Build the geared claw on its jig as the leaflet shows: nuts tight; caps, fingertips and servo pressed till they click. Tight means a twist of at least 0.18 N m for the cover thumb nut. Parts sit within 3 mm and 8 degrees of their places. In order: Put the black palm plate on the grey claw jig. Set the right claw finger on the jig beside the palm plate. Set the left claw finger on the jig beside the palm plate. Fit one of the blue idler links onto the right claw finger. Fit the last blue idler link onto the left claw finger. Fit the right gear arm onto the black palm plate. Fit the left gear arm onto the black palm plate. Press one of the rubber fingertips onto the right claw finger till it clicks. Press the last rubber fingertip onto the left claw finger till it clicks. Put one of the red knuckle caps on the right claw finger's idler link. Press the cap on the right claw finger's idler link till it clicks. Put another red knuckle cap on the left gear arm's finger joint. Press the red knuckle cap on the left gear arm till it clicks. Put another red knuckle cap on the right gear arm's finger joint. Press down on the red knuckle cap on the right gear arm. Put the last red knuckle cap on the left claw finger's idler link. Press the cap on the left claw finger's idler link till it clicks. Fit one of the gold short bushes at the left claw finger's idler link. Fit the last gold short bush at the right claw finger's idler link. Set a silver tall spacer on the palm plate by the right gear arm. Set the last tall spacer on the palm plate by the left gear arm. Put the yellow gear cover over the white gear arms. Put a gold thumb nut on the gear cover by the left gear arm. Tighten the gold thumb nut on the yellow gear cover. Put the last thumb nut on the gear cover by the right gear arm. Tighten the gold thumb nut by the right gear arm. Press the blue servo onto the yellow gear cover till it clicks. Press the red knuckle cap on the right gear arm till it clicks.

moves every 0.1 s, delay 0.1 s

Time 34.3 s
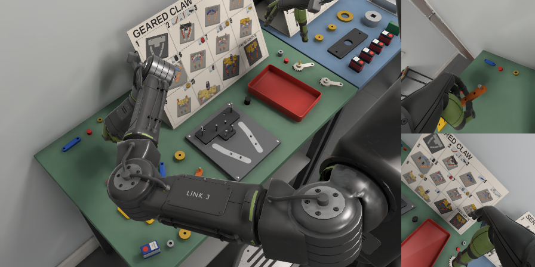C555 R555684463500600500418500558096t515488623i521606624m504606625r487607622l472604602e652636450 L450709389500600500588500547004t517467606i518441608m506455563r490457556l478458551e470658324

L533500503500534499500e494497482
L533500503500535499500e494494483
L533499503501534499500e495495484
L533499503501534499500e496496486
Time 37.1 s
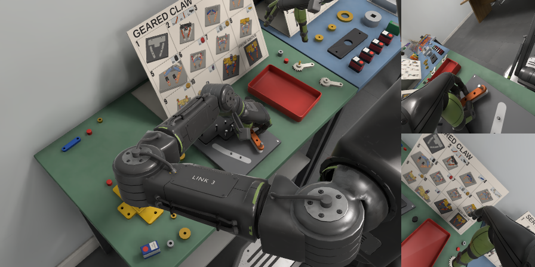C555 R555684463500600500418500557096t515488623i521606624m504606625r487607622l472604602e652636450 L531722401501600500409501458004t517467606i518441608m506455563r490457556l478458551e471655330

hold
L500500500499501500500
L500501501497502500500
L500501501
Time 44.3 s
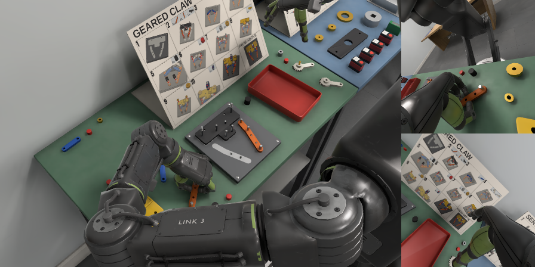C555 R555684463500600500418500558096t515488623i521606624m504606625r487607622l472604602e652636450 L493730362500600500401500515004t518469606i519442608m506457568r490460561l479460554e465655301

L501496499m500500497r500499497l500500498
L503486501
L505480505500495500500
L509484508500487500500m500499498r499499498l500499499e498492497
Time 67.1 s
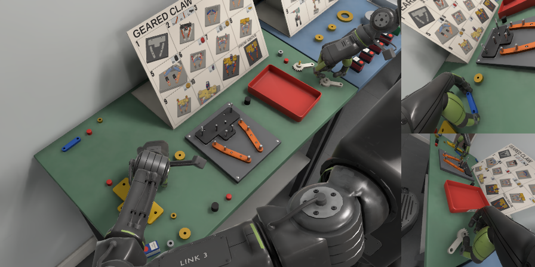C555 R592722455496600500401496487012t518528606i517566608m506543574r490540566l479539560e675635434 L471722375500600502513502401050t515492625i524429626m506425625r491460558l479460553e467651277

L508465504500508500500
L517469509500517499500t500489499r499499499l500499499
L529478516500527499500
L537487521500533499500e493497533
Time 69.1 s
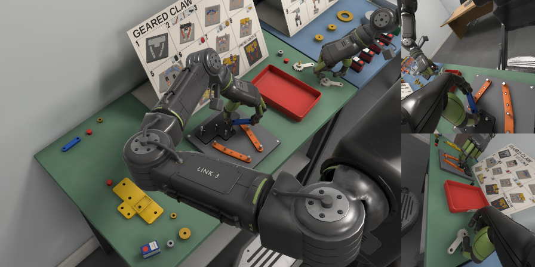C555 R593722455496600499401496487012t518528606i517566608m506543574r490540566l479539560e675635434 L525711406501600499400501490050t515491624i524429626m506424626r490458556l478458551e475655338

L499500494509500503500
L499500494510499503500
L499499495507499503500
L499499497503500501500t499490500r500499499
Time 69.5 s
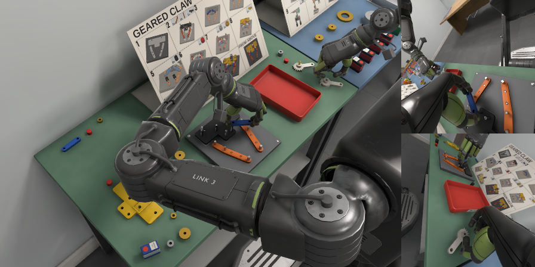C555 R592722455496600500401496487012t518528606i517566608m506543574r490540566l479539560e675635434 L524711404497599510401498489050t515491624i524429626m506424626r490458556l478458551e472655333

L500499499
hold
hold
L500499499501499501500
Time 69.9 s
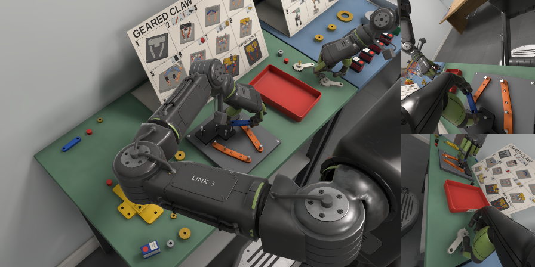C555 R593723455496600499401496487012t518528606i517566608m506543574r490540566l479539560e675635434 L524711404496599512401497489050t514491624i524429626m506424626r490457556l478458551e472655331

L500499499501498502500
L500501499
L500502499500499501500
L500502499
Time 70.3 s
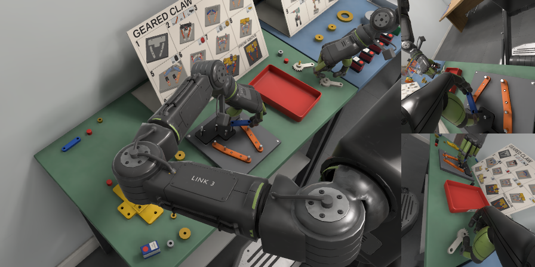C555 R592722455496600500401496487012t518528606i517566608m506543574r490540566l479539560e675635434 L524712404494599512401495487050t514491624i524429626m506424626r490457556l478458551e471654331

L500502499
L500503499t502490500
L500503499
hold
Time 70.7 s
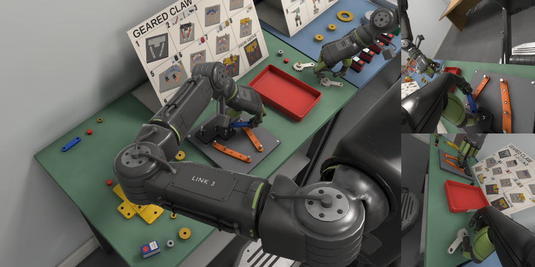C555 R593722455496600500401496487012t518528606i517566608m506543574r490540566l479539560e675635434 L524713405493599512401495487050t515492625i524429626m506424626r490457556l478458551e472655331

hold
hold
L500501499499501499500
L500503499498502499500
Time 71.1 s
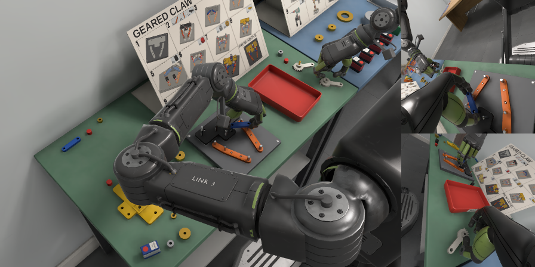C555 R593722455496600500401496487012t518528606i517566608m506543574r490540566l479539560e675635434 L524714405494599512401495487050t515492625i524429626m506424626r490457556l478458551e472655331

L500504499
L500505499t499490499m500506498
L500506499
L500507499
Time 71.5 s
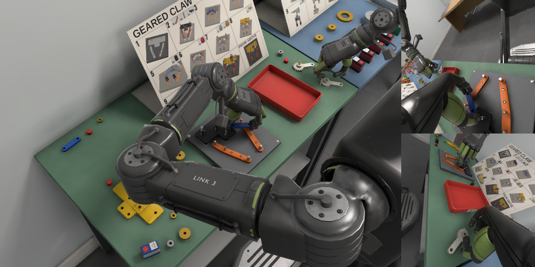C555 R593722455496600500401496487012t518528606i517566608m506543574r490540566l479539560e675635434 L524715405494599510401496489050t516492624i524429626m506425625r490457556l478458551e472656332

L500508498
L499509498
L499505499
Le500497502
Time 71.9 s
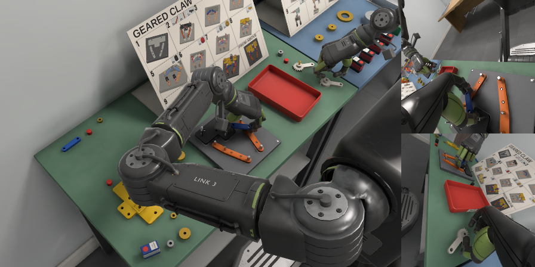C555 R593722455496600499401496487012t518528606i517566608m506543574r490540566l479539560e675635434 L524718404495599510401496489046t515489624i524431625m506425625r490457556l478458551e473658332

Lm501507499
hold
Lt499495500i499501500m501505499
Lt500498500i500501500m500502500
Lt500501500i500499500m499499500
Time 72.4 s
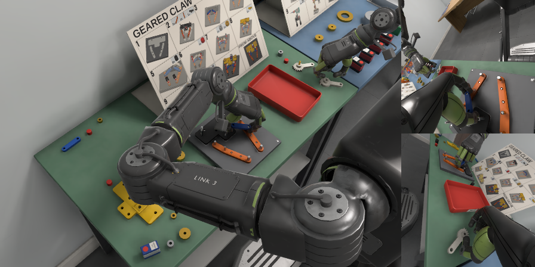C555 R593722455496600500401496487012t518528606i517566608m506543574r490540566l479539560e675635434 L524718405495599510401496488046t515489624i524431625m506425625r490457556l478458551e473657333

Lt500503500i500497500m499497500
Lt500505500i500495500m500495500
Lt500509500i500483500m501491500r500502504l501502503
Lt500508500i500486500m501493500r500501503l501503504
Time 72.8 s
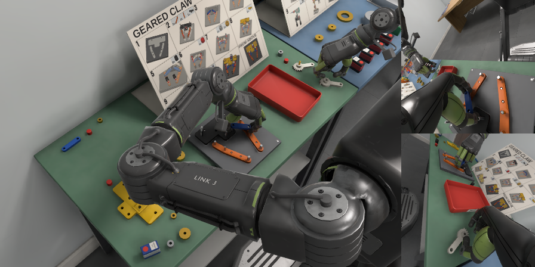C555 R592722455496600499401496487012t518528606i517566608m506543574r490540566l479539560e675635434 L524719405494599510401496489054t515492624i524426625m505420625r490457556l478458551e473657333

Li500491500r500502507l500501504
Lt501503500i500499500r500501504l500501502
Lt501501500l500500502
Lr500500502
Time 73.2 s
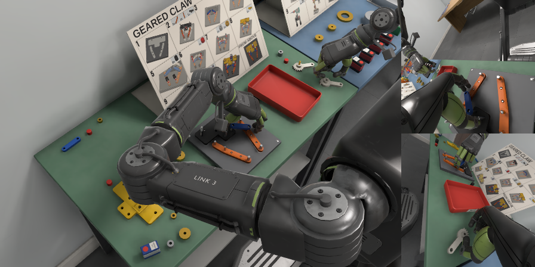C555 R592722455496600500401496487012t518528606i517566608m506543574r490540566l479539560e675635434 L524719405494599510401496489069t514498624i524414626m506415625r490460562l478460555e473657333

Lt501499500l500500502
Lt501498501r500500502
Lt501501501i500498500m500497500r500500502l500500502
L500498499500501503500r500500502
L500497500500502506500m500498500
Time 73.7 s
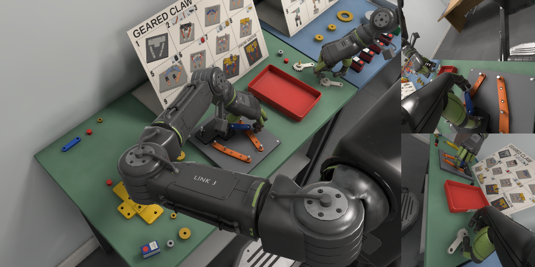C555 R592722455496600500401496487012t518528606i517566608m506543574r490540566l479539560e675635434 L524719405493599510401494489071t515499625i524413626m506412625r490460565l478460558e473657333

L501496500500502507500t501500500l501500501
L500496500500502507500t500497500l501501501
L500497500500502507500t500495499
L500497500500502506500
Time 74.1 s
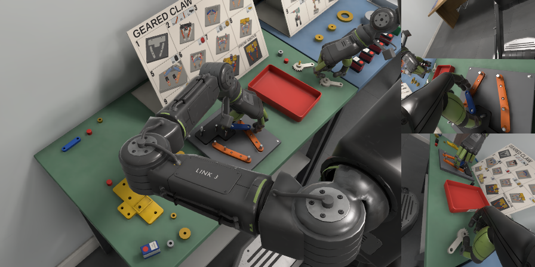C555 R593722455496600500401496487012t518528606i517566608m506543574r490540566l479539560e675635434 L524717405483598510402483492069t515497625i524413626m506412625r490460566l479461559e474653337

L500497499501501504500
hold
hold
hold
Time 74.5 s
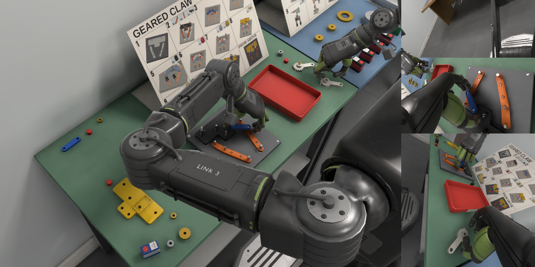C555 R593722455496600500401496487012t518528606i517566608m506543574r490540566l479539560e675635434 L524717405479597511402480493067t515494624i524413626m506412625r490460566l479461560e474652337

Lt500494500i500504500m500505500
hold
Lt500494500i500504500m500505500
Lt500495500i500504500m500505500
Lt499500500i500505500m500505500
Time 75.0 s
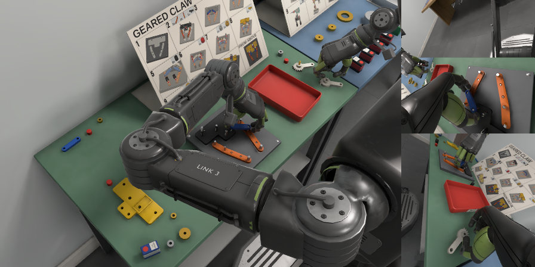C555 R592722455496600499401496487012t518528606i517566608m506543574r490540566l479539560e675635434 L524717405479597511402480493057t515489624i524417626m506417625r490460566l479461560e474652337

Lt500501500i500505500m500505500
Li500505500m500499500
Li500505500
Lt500497501i500501500m500501500
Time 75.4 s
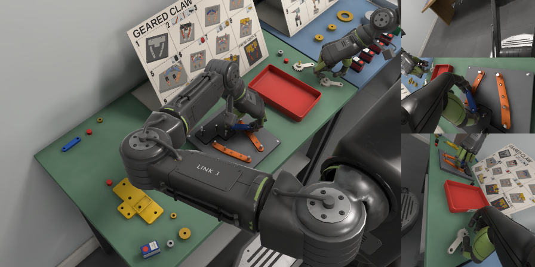C555 R593722455496600499401496487012t518528606i517566608m506543574r490540566l479539560e675635434 L524717405479597511402480493054t515490624i524422626m506420625r490460566l479461560e474652337

Lt500492500i499502499m500505499r500500499l500500499
Lt500489500i499503499m500506499r500500497l500500497
Li499504499l501500497
Lm500506499r500500497
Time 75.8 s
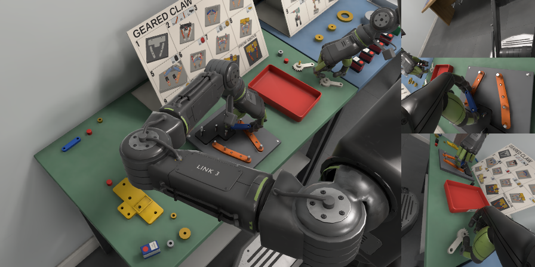C555 R592722455496600500401496487012t518528606i517566608m506543574r490540566l479539560e675635434 L524717405479597511402480493051t515488625i524424625m506420625r490460564l479461558e474652337

Lt500491499r500500497l501499497
hold
Lr500500497l500500498
L499500499500500497500r500500497l500500498
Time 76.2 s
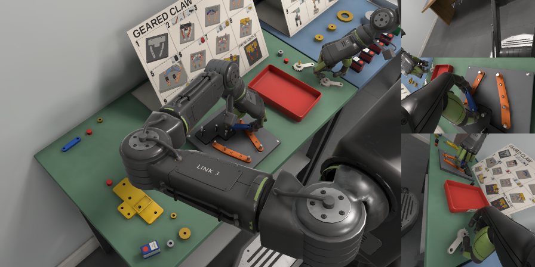C555 R593722455496600499401496487012t518528606i517566608m506543574r490540566l479539560e675635434 L524717405479597511402480493051t515488625i524424625m506420625r491460561l480460555e474652337

L499500499500500494500
L498501499500500493500
L498501499500501493500r499499498l500499499
L498500498501501493500
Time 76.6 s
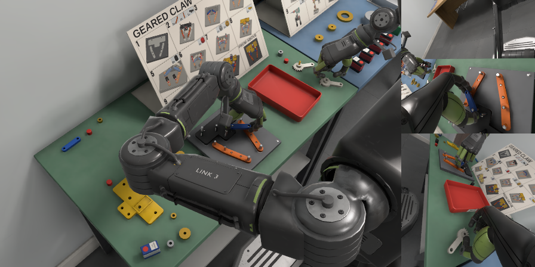C555 R593722455496600500401496487012t518528606i517566608m506543574r490540566l479539560e675635434 L523717405488599511401488493051t515488624i524424625m506420625r491460558l479460553e473655335

L498501498501500493500
L499502499r500499499l500499499
L500503499
L500504499
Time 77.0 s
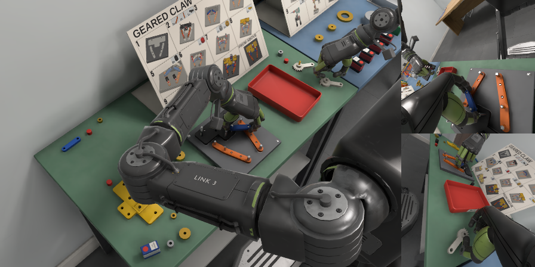C555 R592722455496600500401496487012t518528606i517566608m506543574r490540566l479539560e675635434 L523719405495599512400496494050t515488624i524424625m506420625r490459557l478459551e473658333

L500504499r500498499
L500502499
hold
hold
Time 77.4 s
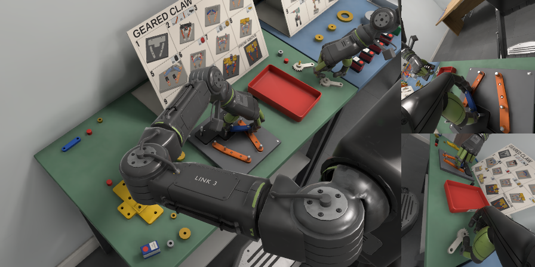C555 R593722455496600500401496487012t518528606i517566608m506543574r490540566l479539560e675635434 L523719405496599512400496494050t515488624i524425625m506420625r490457556l478458551e474659333

L500500499t500496500i500501500m500503500
L500499499t499500500i500500501m500501500
Lt500502500i500498500m500498500
L500499498500500500500t500504500i500495500m500496500
Lt500505500i500490500m500494500r500501502l500501501
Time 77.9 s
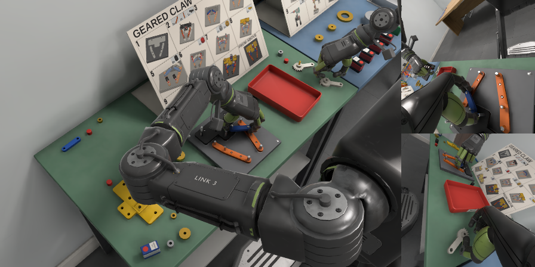C555 R592722455496600499401496487012t518528606i517566608m506543574r490540566l479539560e675635434 L523719405495599512400496494054t515490624i524424625m506419625r490457556l478458551e474658333

Lt500503500i500489500r500504504l501503503
Lt501500500i500490500r500501505l500502505
Lt500499500r500501503l500501503
R499499500 L500497499t500505500i500494500m500494500r500499505l500500502
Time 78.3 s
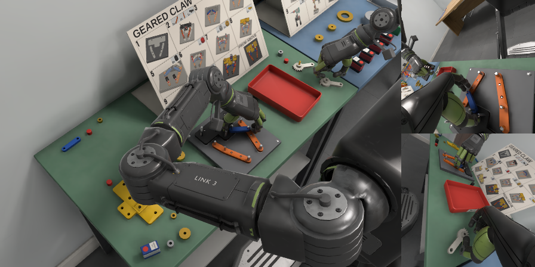C555 R592722455496600500401496487012t518528606i517566608m506543574r490540566l479539560e675635434 L523719405496599511400496494065t515493624i524412625m506414625r490459560l478461555e474658333

R493497505500501500500 L500487499t500510500i500492500m500490500l501500502
R486496511500502500500 L498476499500499500500i500494500
R479497517500503500500 L489472499500495500500r500500502l500500502e492482495
R474498522501505500500 L477475497499488500500l500500502
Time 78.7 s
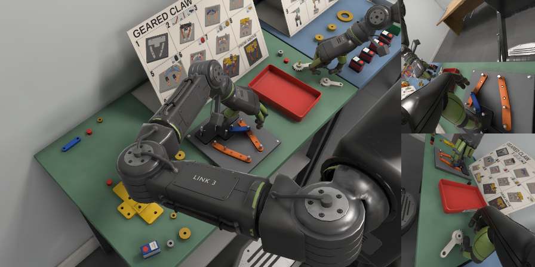C555 R587722460496600499401496489012t518528606i517566608m506543574r490540566l479539560e671637437 L521711405495599511401496491083t515503624i524404625m506404625r490459565l479461557e471654332

R473498524501505500500 L465484495499480499500r500501501
R474498522500504500500 L456492493499474499500l500500502
R479499517500504500500 L452497492499472499500l500500501
R485499512501503500500 L451499493499472499500
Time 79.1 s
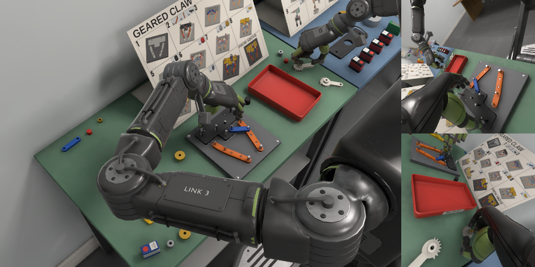C555 R576722469496600499400496496012t518528606i517566608m506543574r490540566l479539560e662641444 L503707402493599507410497456084t515503624i524404625m506404625r490460566l478461560e466650318

R493498506 L452500494499471499500e493494474
R498498501 L452500494499471500500e494492475
L452499493499471499500e496494477
L451499493500472499500e497494479
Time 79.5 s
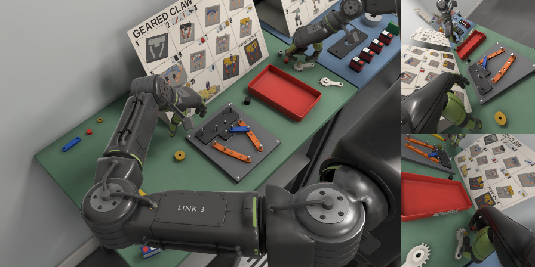C555 R574722471496600500400496497012t518528606i517566608m506543574r490540566l479539560e660642445 L482707399493600502438498421084t515503624i524404625m506404625r490460566l478461560e463648307

L451499493500472499500
L451499493500471499500
L451499494500472500500
L451499493500472500500
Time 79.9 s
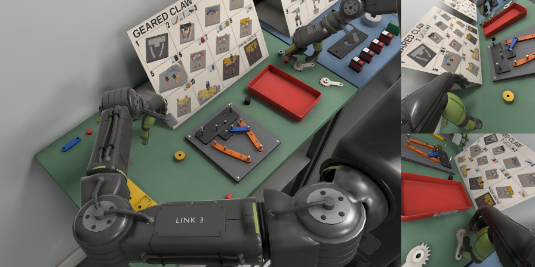C555 R574722471496600500400496497012t518528606i517566608m506543574r490540566l479539560e660642445 L460707397495600499477498403084t515503624i524404625m506404625r490460566l478461560e463646300

L451499493500471499500
L451499493501471499500
L452499493501472499500e499495502
L451499493501472500500
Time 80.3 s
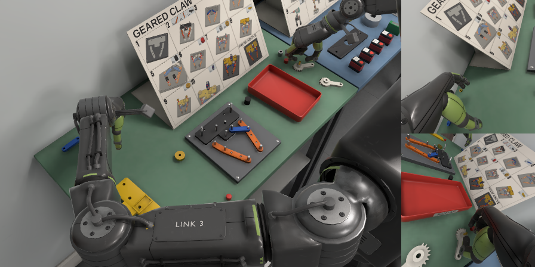C555 R574722471496600500400496497012t518528606i517566608m506543574r490540566l479539560e660642445 L438707393498600498521499402084t515503624i524404625m506404625r490460566l478461560e463644298

L452500494501471500500
L453503494501471500500
L460513494501473500500
L470523495501475500500
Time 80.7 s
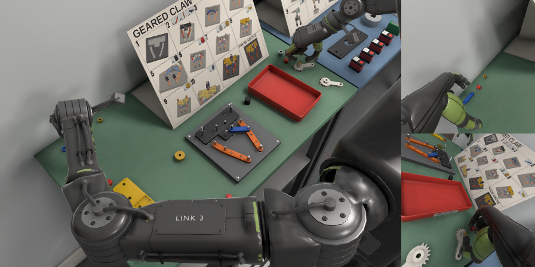C555 R574722471496600500400496497012t518528606i517566608m506543574r490540566l479539560e660642445 L419708391500600500556500417084t515503624i524404625m506404625r490460566l478461560e463644301

L483526497500484500500
L494523499500493501500
L500514499500497501500e501504507
hold
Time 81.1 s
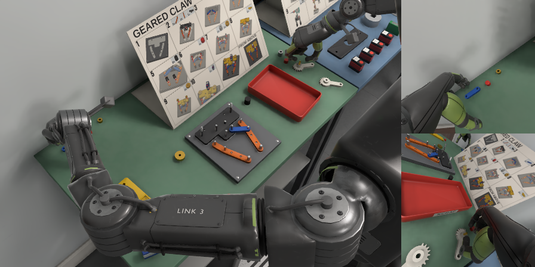C555 R574722471496600500400496497012t518528606i517566608m506543574r490540566l479539560e660642445 L413719390500600500573500431084t515503624i524404625m506404625r490460566l478461560e464649307

hold
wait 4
L501499500
hold
hold
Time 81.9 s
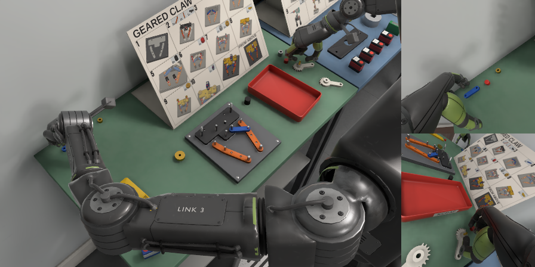C555 R574722471496600500400496497012t518528606i517566608m506543574r490540566l479539560e660642445 L413719390500600500573500431084t515503624i524404625m506404625r490460566l478461560e464649308

hold
L501506498
L501513497
L500514497
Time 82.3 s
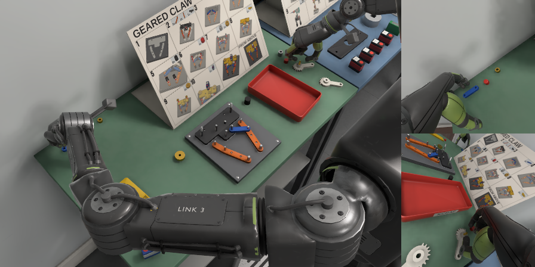C555 R574722471496600500400496497012t518528606i517566608m506543574r490540566l479539560e660642445 L413722390500600500573500431084t515503624i524404625m506404625r490460566l478461560e464650308

L500510498
L504504496
L507501493
L508500491
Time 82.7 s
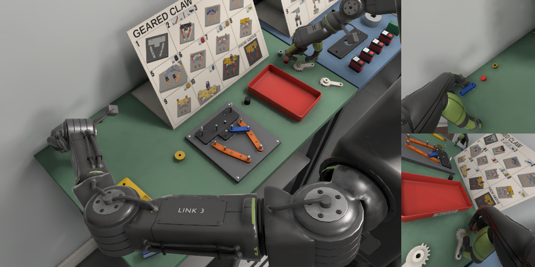C555 R574722471496600500400496497012t518528606i517566608m506543574r490540566l479539560e660642445 L414725389500600500573500431084t515503624i524404625m506404625r490460566l478461560e464652308

L509500490m501500500
L509500490
L507500492
L504499497m500501500
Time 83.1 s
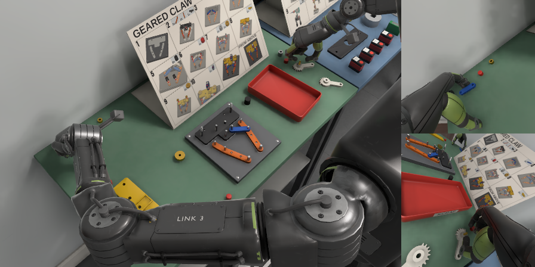C555 R574722471496600500400496497012t518528606i517566608m506543574r490540566l479539560e660642445 L417725385499600500573501431085t515503624i524404625m507403625r490460566l478461560e464651302

L500497500
L499492501m500502500
L499487500m500501500
L500485499
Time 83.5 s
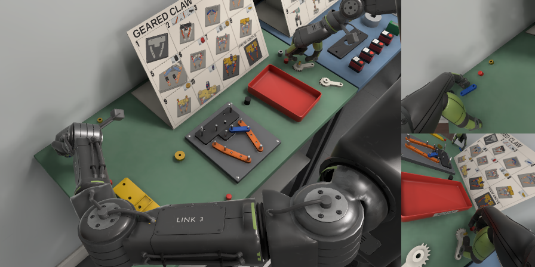C555 R574722471496600500400496497012t518528606i517566608m506543574r490540566l479539560e660642445 L418723385500600500573500431084t515503624i524404625m507404625r490460566l478461560e464650302

L500486499
hold
L501497499
hold
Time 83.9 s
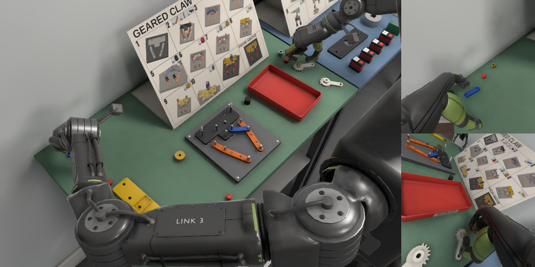C555 R574722471496600500400496497012t518528606i517566608m506543574r490540566l479539560e660642445 L418719385500600500573500431084t515503624i524404625m507404625r490460566l478461560e463648300

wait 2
Lt500501500i499498500m499506499
Lt500504500i496495500m498527492
Lt500507499i493493499m499546471
Lt500507499i493493499m501542455
Lt500505499m502523464
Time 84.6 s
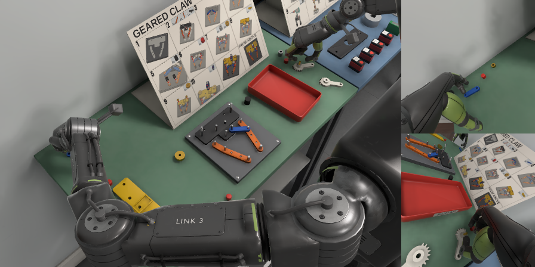C555 R574722471496600500400496497012t518528606i517566608m506543574r490540566l479539560e660642445 L418719385500600500573500431073t515508624i518397625m504444606r490460566l478461560e463648300

hold
Lm500502493
Lm500500495
Lt500497501i499506502
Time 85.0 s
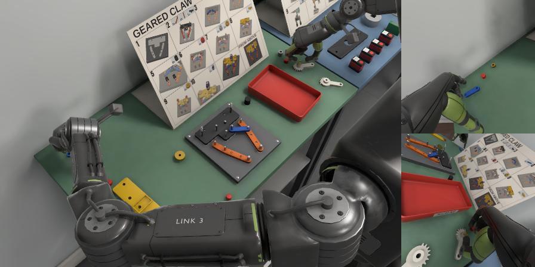C555 R574722471496600500400496497012t518528606i517566608m506543574r490540566l479539560e660642445 L418719385500600500573500431071t515512623i516394624m506457577r490460566l478461560e463648300

Lt500489501i499518498
Lt500489501i500516499
Lt500489500i500511494
Lt500491496i501512484
